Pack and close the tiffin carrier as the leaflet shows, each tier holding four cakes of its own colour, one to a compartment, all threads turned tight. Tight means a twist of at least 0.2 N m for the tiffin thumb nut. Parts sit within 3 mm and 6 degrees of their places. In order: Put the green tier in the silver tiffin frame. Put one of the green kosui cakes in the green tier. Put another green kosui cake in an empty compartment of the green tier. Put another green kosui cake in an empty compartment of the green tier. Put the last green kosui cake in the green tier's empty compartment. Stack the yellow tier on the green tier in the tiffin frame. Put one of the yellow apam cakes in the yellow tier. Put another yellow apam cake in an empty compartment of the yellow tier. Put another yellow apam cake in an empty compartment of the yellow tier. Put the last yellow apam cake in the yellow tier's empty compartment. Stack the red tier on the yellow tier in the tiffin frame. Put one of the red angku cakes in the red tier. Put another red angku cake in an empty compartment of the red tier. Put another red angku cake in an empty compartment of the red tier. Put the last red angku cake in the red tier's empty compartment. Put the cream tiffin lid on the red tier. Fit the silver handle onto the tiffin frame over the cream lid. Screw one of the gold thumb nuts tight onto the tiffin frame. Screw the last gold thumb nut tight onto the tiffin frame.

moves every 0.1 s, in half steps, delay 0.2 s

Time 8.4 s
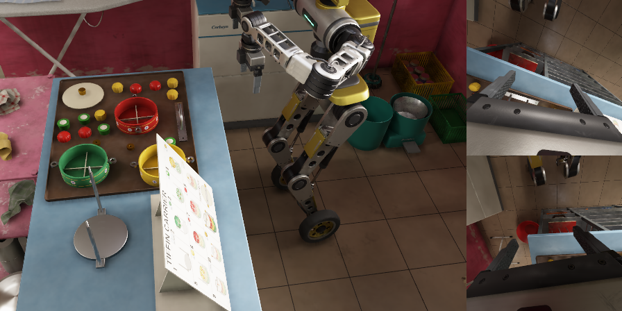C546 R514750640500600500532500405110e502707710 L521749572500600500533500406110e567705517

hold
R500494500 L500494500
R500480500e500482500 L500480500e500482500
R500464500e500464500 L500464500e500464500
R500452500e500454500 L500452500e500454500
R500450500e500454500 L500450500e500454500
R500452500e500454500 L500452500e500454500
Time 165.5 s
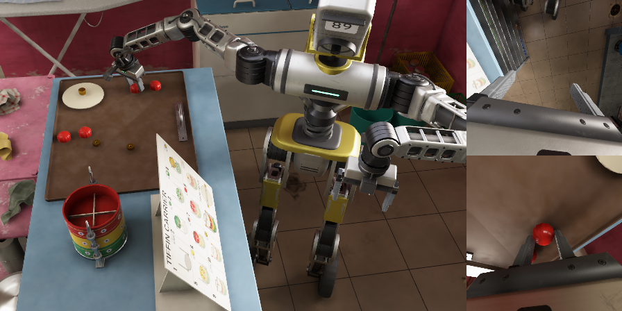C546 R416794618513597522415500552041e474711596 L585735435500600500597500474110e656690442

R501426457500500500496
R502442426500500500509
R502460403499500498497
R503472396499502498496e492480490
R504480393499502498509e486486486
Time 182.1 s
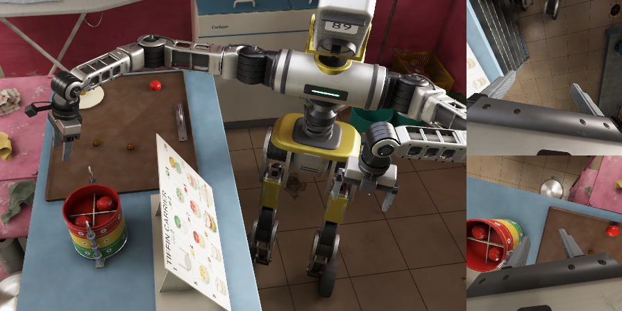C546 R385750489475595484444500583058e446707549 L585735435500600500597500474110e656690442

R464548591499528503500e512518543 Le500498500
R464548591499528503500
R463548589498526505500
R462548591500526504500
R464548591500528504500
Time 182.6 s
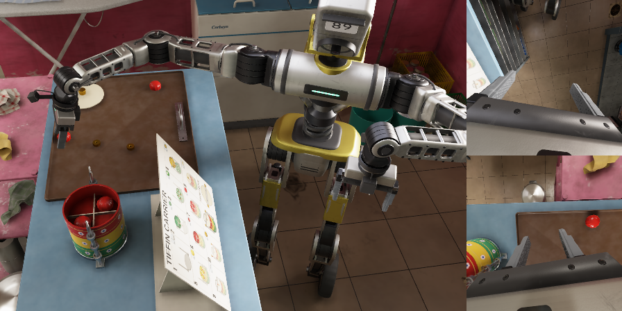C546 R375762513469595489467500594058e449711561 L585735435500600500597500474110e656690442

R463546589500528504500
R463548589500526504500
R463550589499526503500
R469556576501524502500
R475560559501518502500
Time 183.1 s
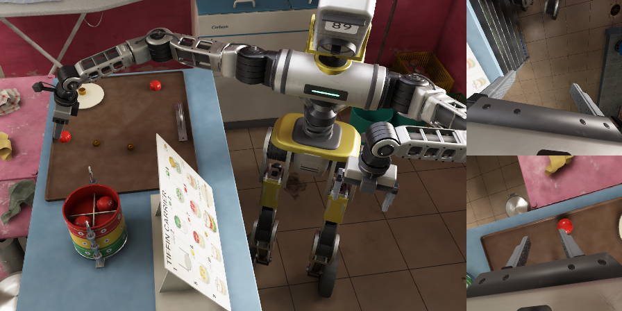C546 R365775537464593497491500600058e451712566 L585735435500600500597500474110e656690442

R486552535501510502500
R493538515501504502500
R497520503
R498506501
hold
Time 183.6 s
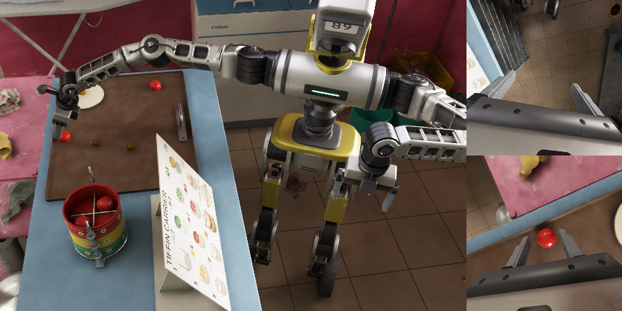C546 R361788548463593501503500600058e448712558 L585735435500600500597500474110e656690442

hold
R502514499
R504528500500500500497
R503532501
R501528502500500500497
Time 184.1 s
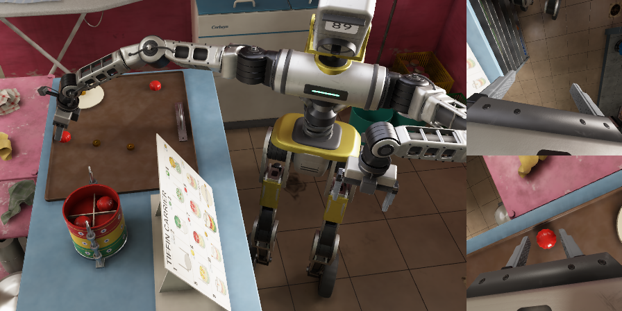C546 R361790548463593501503500600056e448712557 L585735435500600500597500474110e656690442

R500516500
R500504500500500500497
hold
R500500500500500500497
hold
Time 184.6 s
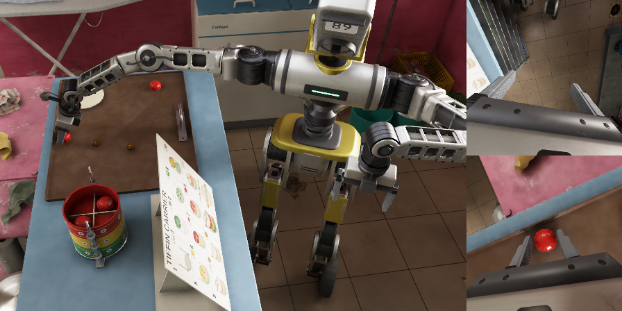C546 R361795548463593501503500600049e446712551 L585735435500600500597500474110e656690442

R500500500500500500497
hold
R500500500500500500497
hold
hold
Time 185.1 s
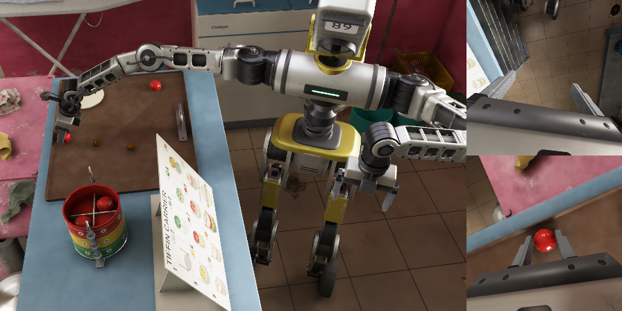C546 R361795548463593501503500600043e446712551 L585735435500600500597500474110e656690442

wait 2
R500500500500500500497
R500500500500500500496
R500500500500500500509
R500500500500500500497
R500500500500500500496
R500500500500500500509
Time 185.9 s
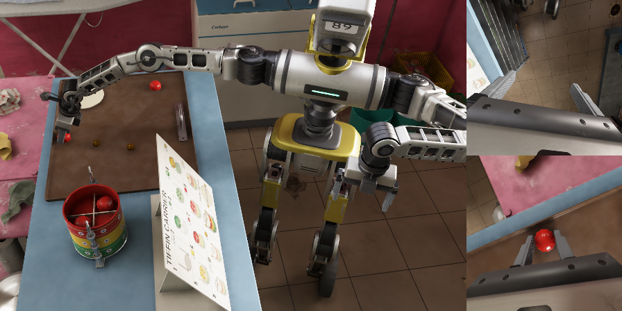C546 R361795548463593501503500600040e446712551 L585735435500600500597500474110e656690442

R500500500500502500497
hold
R500500500500500500509
R500500500500498500509
hold
hold
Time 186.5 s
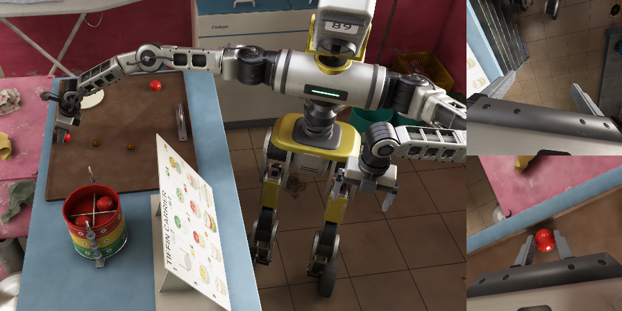C546 R361795548463593502503499600038e446712551 L585735435500600500597500474110e656690442

R500484500
R502466499
R504448494e514492553 Le501500502
R503434492
R508426482500502500500
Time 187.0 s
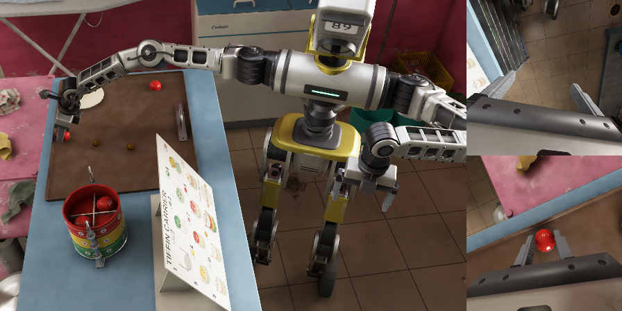C546 R361792548463593501503499600039e447712556 L585735434500600500597500474110e656690442

R518428452
R530438427500506500500
R537448411500512500500
R541458405500516500500
R543464405500518500500
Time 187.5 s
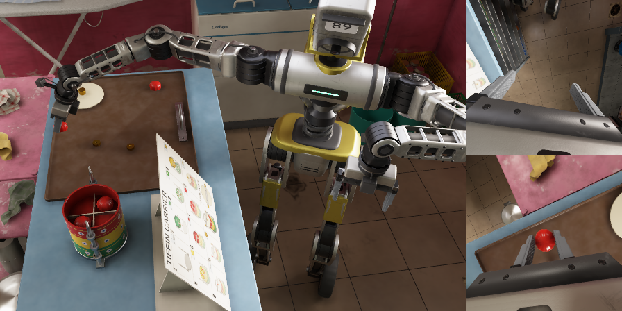C546 R365774539463593502505500600039e451709566 L585735435500600500597500474110e656690442

R543464405500518500500
R543464405500518500500
R544464402499520498500
R542462403499520498500
R543462405500518500500
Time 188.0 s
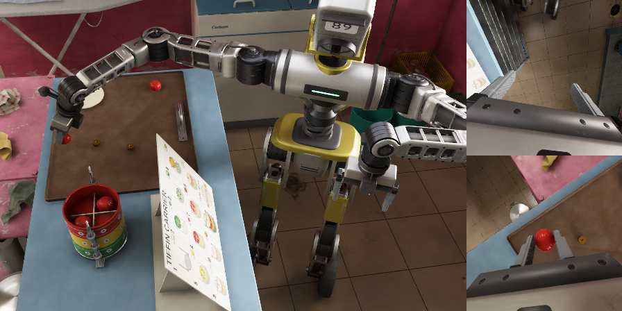C546 R376764514463593508521500598039e448708560 L585735435500600500597500474110e656690442

R543462405500518500500
R543462405500518500500
R543464405502518499500e498486415 Le500500500
R544464406500518500500e501482412
R544460406500520500500e509478405
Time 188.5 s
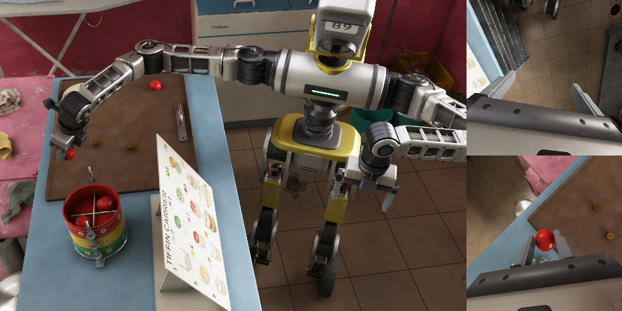C546 R388753488465593514538500593039e445707541 L585735435500600500597500474110e656690442

R542464407500518500500
R539464410500516500500
R535468423500514500500
R527476443500512500500
R516486464
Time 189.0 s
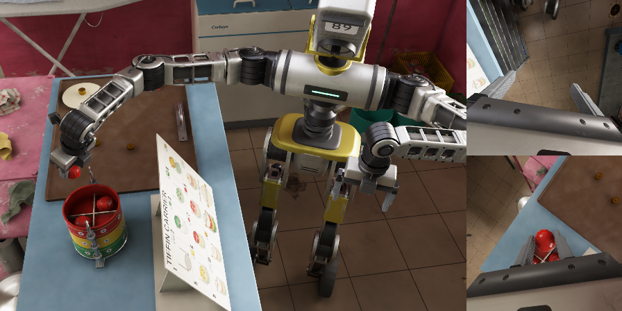C546 R399744464469593520553500585039e448702517 L585735434500600500597500474110e656690442

R507496485500502500500
R501500497
hold
hold
R500514500
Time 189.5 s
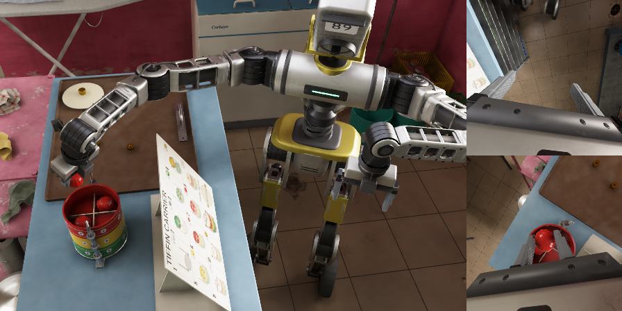C546 R403740455470593522558499582038e452700506 L585735435500600500597500474110e656690442

R500530500500502500500
R499552503
R500570500
R500582500
R500580500498500501500
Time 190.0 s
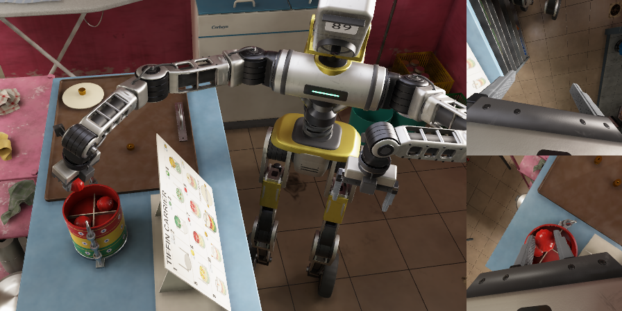C546 R403746455470593522558499581038e452703507 L585735435500600500597500474110e656690442

R500566500
R500548500
R502534499
R502526499
R500516500
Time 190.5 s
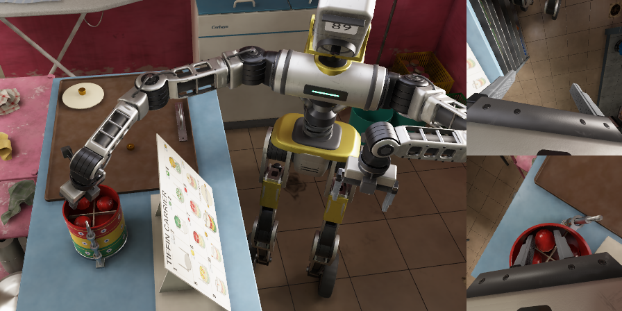C546 R403765455470593522558500581038e451710508 L585735435500600500597500474110e656690442

R500506500500500500511
R500500500
hold
hold
hold
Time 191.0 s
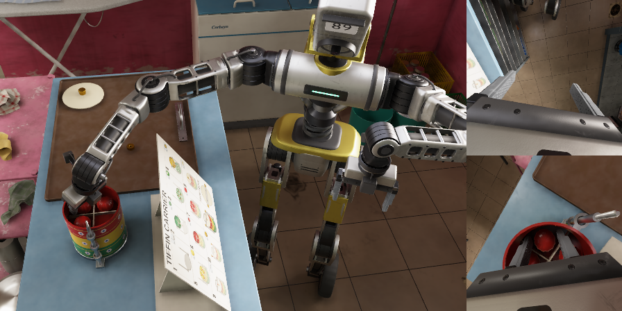C546 R403769455470593522558500581049e451712508 L585735435500600500597500474110e656690442

hold
R500484500
R500464500
R500436500
R499414503
R498402511
R495404527500500500509
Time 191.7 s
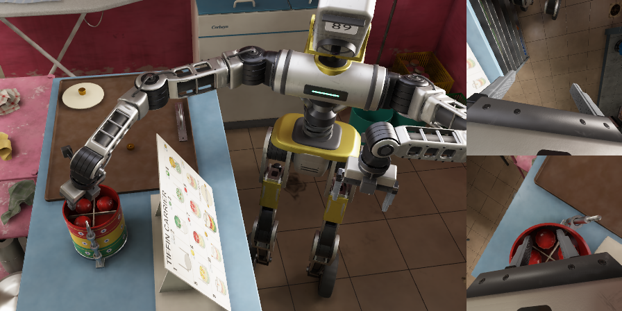C546 R403761455469593521558500581049e451709508 L585735435500600500597500474110e656690442

R490430559499500498500
R485462589499500496500
R482484605497500493500
R482490605494498489500
R484492604493498488500
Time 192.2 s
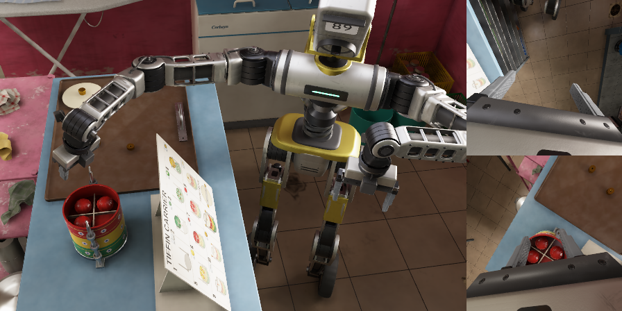C546 R401741467470593521558500581058e447703520 L585735434500600500597500474110e656690442

R485492606493500488500
R483492607491500488500
R483492607491500488500
R485492606493498488500
R484492604494498489500
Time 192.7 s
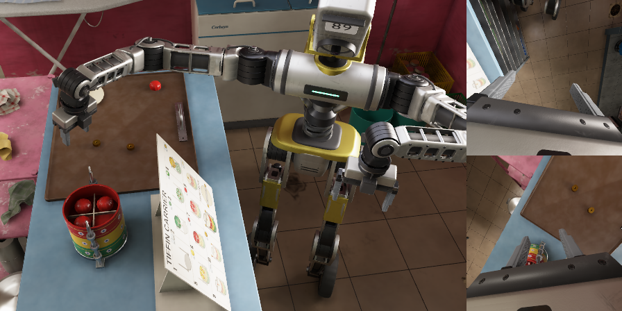C546 R397739495480597514557500582058e445705546 L585735435500600500597500474110e656690442

R487494606494498489500
R492498608493500488500
R500506607493500488500e523518555
R506514607493500488500e527516560
R516524603493498488500e535502570
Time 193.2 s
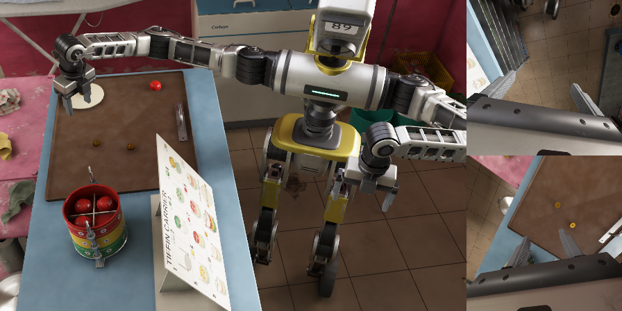C546 R393737523490599507556500583058e450709564 L585735435500600500597500474110e656690442

R524530602493498488500e542484576
R533536597491498488500e549478578
R539540592491500488500e554472569
R542544589493500488500e556472562
R544546588494500489500e553488555
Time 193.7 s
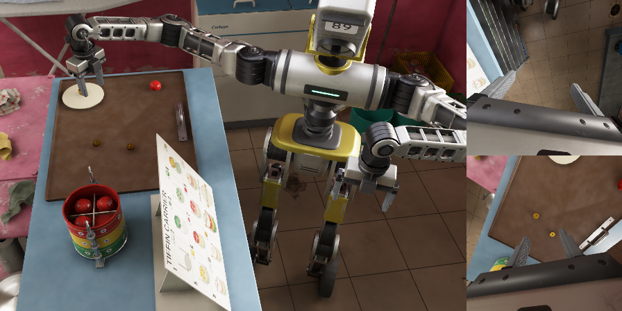C546 R398744551501600499555500584058e460708582 L585735435500600500597500474110e656690442

R545546585492498490500 Le499506498
R545550585491498488500
R546550587493500488500
R546546587493498488500
R546548587493498488500
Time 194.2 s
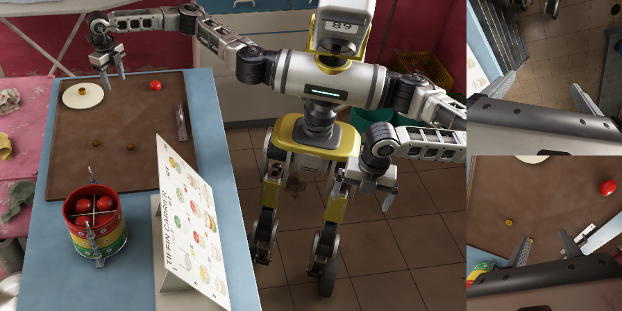C546 R410756574511599492554500584058e473707596 L585735435500600500597500474110e656691442

R546548587493500488500
R546548587494500489500
R546548587494498489500e514504510
R546548587494498489500e510508505
R545548585494498489500
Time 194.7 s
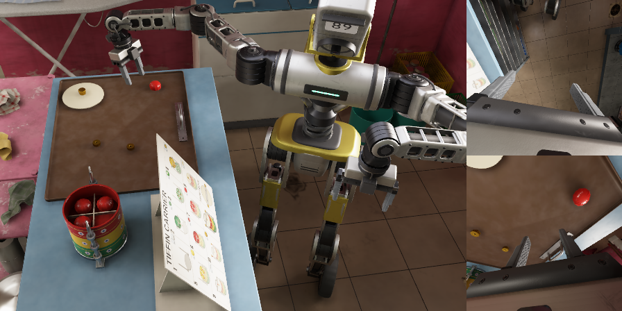C546 R422769597522596486554500584058e482711602 L585735435500600500597500474110e656691442

R539554575494498489500
R531558559496498491500
R517554534
R508542516
R501522504
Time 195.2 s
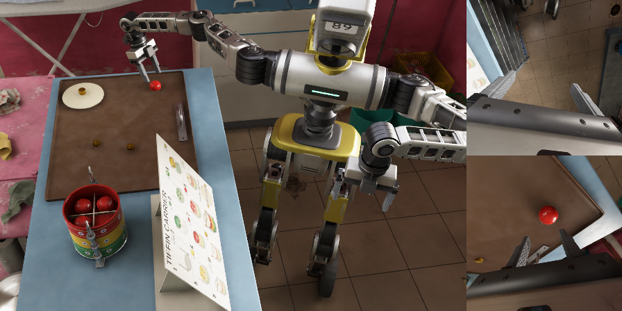C546 R433783618531593480552501585058e481717600 L585735435500600500597500474110e656691442

R498508501
hold
hold
R503512501
R503524501500502500497
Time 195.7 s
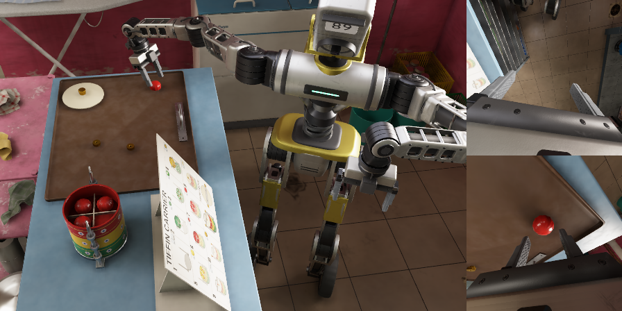C546 R434789620532593481552500585058e479720599 L585735435500600500597500474110e656691442

R503530501
R500526500500500500497
R500516500
R500506500500500500497
hold
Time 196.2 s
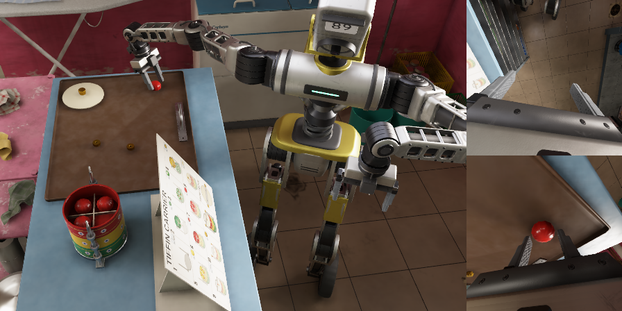C546 R435794620532593480553500585052e478723597 L585735435500600500597500474110e656691442

R500500500500500500497
hold
R499500498500500500497
hold
R500498500500500500497
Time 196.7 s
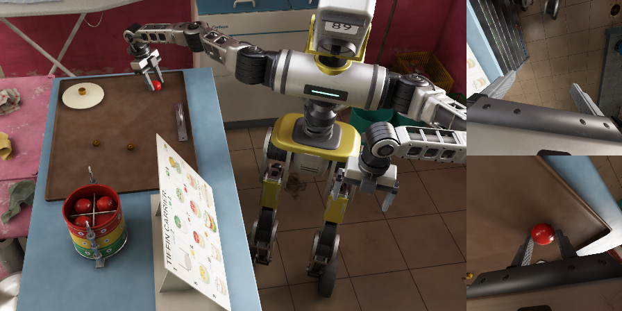C546 R435795620532593480552500585046e478724597 L585735435500600500597500474110e656691442

hold
hold
hold
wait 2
R500484500500500500497
R500464500500500500496
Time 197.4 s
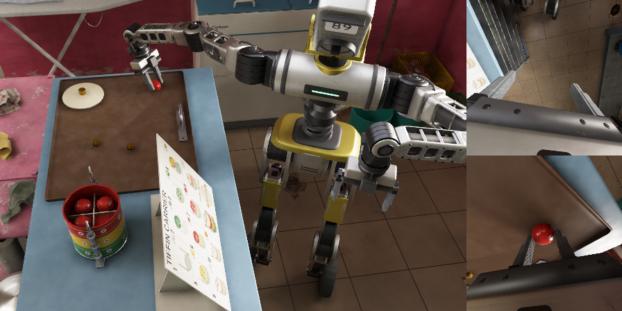C546 R435795620532593480552500585042e478723597 L585735435500600500597500474110e656691442

R498436494500500500509
R497418482500500500497
R490422450500500500496e520444520
R484442418500500500509e511438513
R482464398499500498497e503450501 Le500500500
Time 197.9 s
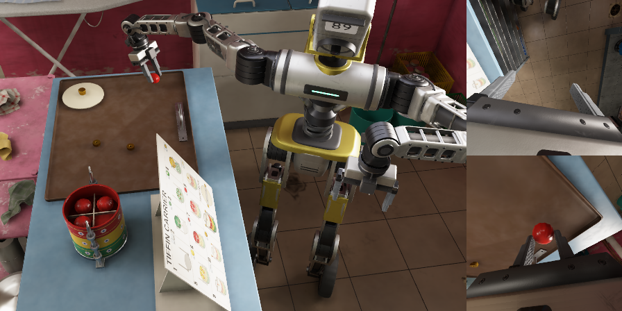C546 R434783618532593481552500585040e481716601 L585735435500600500597500474110e656691442

R482476391e497472497
R480478390497502499500
R480478390498502501496
R479478388498502501509
R477478389500502500509e469494480
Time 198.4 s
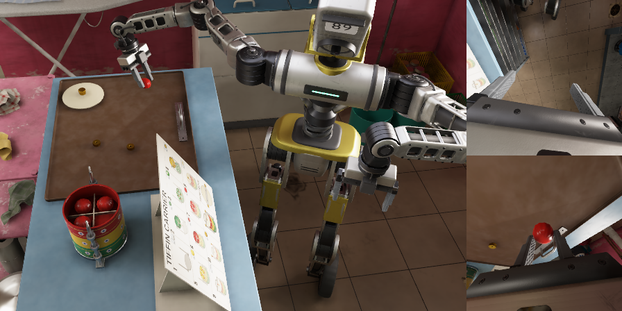C546 R430772593532593481553499585038e482705602 L585735435500600500597500474110e656691442

R478478391e465502477
R480480392
R480480392
R480478390498502501500
R480478390
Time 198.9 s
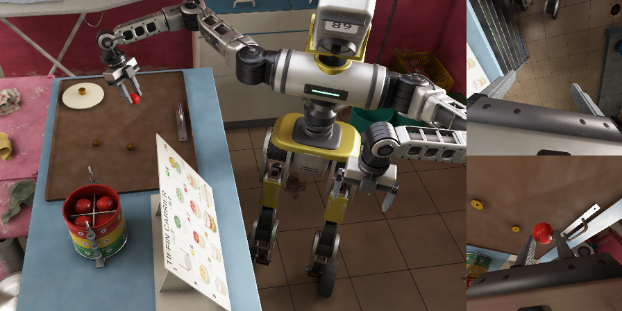C546 R424766564532593481554499584038e474703596 L585735435500600500597500474110e656690442

R480478390e454506453
R482478391e452512448
R486476390500502500500
R490476390
R497478390
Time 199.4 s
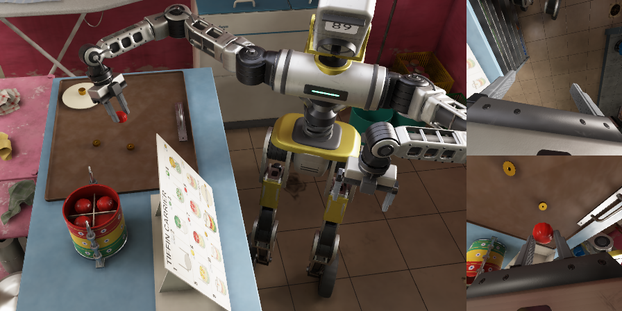C546 R419760534531593480554500584038e462703584 L585735435500600500597500474110e656691442

R498478389498502501500
R500476389
R505476389
R509476389500502500500
R509476389
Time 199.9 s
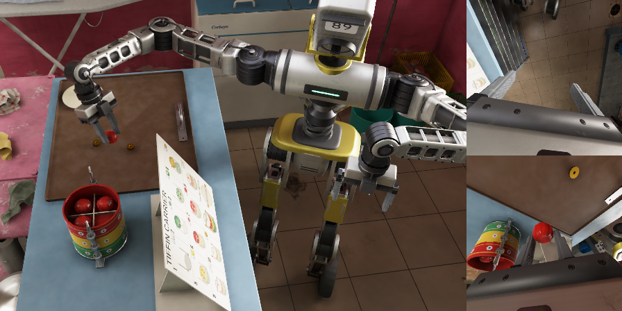C546 R417754505531593479556500583038e451704567 L585735435500600500597500474110e656691442

R510476391
R509476389
R511476389500502500500e492498400 Le500500500
R511476389
R510474391
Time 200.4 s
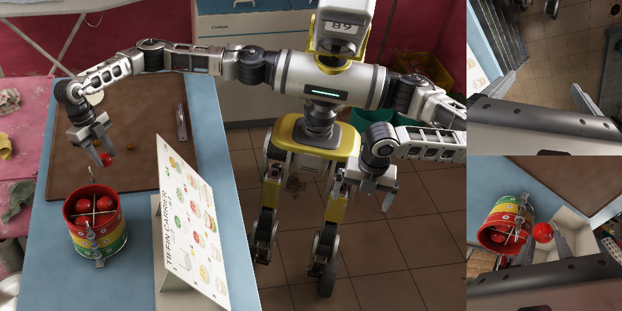C546 R420748476531593479556500583038e445708544 L585735435500600500597500474110e656691442

R510478396
R508480403498502501500
R508484424
R505490451
R500494477
